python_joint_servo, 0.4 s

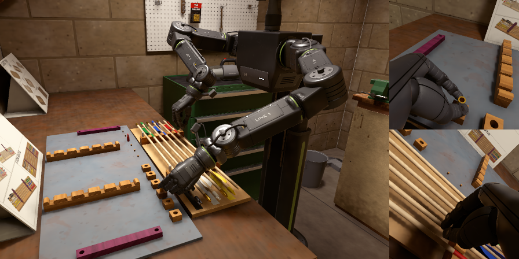R joints 102 5 -117 104 57 -71 110, 484 64 82, 0 0 -100, 100 0 0, 0, tips 12 35 104, 20 41 105, 5 41 105, -8 35 51, -18 34 46. L joints 77 59 -105 78 27 -15 130, 665 358 47, 47 -56 -68, -77 -64 0, 2, tips 13 -27 105, 14 -46 105, 6 -37 57, -8 -35 51, -18 -33 47. Torso joints 779. Base. Camera 867 956 445, -41 -84 -36, -90 43 1
right.servo_j([1.785, 0.086, -2.038, 1.812, 0.995, -1.239, 1.928])
right.gripper.move(0.000)
right.move_thumb(0.012, 0.035, 0.104)
right.move_index(0.020, 0.041, 0.105)
right.move_middle(0.005, 0.041, 0.105)
right.move_ring(-0.008, 0.035, 0.051)
right.move_little(-0.018, 0.034, 0.046)
left.servo_j([1.347, 1.035, -1.828, 1.361, 0.470, -0.262, 2.271])
left.gripper.move(0.002)
left.move_thumb(0.013, -0.027, 0.105)
left.move_index(0.014, -0.046, 0.105)
left.move_middle(0.006, -0.037, 0.057)
left.move_ring(-0.008, -0.035, 0.051)
left.move_little(-0.018, -0.033, 0.047)
torso.move(0.779)
base.move(0.000, 0.000, 0.000)

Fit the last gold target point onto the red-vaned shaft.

right.servo_j([1.748, 0.076, -2.065, 1.795, 0.953, -1.226, 1.950])
right.move_thumb(0.013, 0.039, 0.103)
right.move_index(0.020, 0.039, 0.104)
right.move_middle(0.005, 0.039, 0.104)
right.move_ring(-0.008, 0.035, 0.050)
left.servo_j([1.634, 1.108, -2.076, 1.517, 0.642, -0.366, 2.058])
left.gripper.move(0.000)
left.move_thumb(0.012, -0.032, 0.103)
left.move_index(0.014, -0.041, 0.103)
left.move_ring(-0.008, -0.035, 0.050)
